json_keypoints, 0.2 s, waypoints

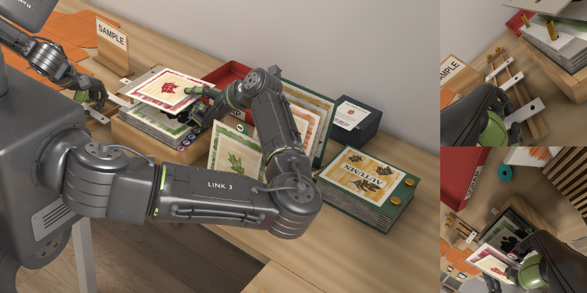R 467 -64 939, -3 100 -3, 1 -3 -100, 2, tips 15 37 124, 23 53 126, 6 54 125, -10 43 56, -22 42 51. L 405 207 795, 0 -1 -100, -100 1 0, 9, tips 18 -30 107, 18 -62 108, 6 -45 62, -10 -43 56, -22 -42 51. Base. Camera -381 -715 1632, 66 43 -62, 59 -80 7
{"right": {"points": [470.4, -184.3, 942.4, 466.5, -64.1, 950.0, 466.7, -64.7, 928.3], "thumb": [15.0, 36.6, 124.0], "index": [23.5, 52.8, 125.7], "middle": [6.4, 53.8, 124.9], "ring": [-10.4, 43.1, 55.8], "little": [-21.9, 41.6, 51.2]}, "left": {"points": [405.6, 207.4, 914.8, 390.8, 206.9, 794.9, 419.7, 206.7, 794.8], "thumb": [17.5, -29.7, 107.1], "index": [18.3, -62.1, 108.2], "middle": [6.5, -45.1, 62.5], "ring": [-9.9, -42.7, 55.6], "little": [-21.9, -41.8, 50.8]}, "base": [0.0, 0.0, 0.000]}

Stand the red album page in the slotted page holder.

{"right": {"points": [489.8, -201.9, 1026.8, 468.9, -83.9, 1015.2, 472.1, -86.9, 995.7], "thumb": [17.0, 47.6, 121.0], "index": [22.5, 46.8, 123.7], "middle": [5.4, 49.8, 122.9], "ring": [-10.6, 43.4, 55.5], "little": [-21.2, 40.8, 51.6]}, "left": {"points": [405.2, 207.3, 916.9, 387.0, 207.1, 796.9, 423.4, 206.5, 796.9], "thumb": [17.5, -23.7, 108.1], "index": [18.1, -68.3, 108.3], "middle": [6.5, -44.3, 63.0], "ring": [-10.2, -42.1, 56.2], "little": [-21.1, -41.0, 51.5]}, "base": [0.0, -0.2, -0.001]}
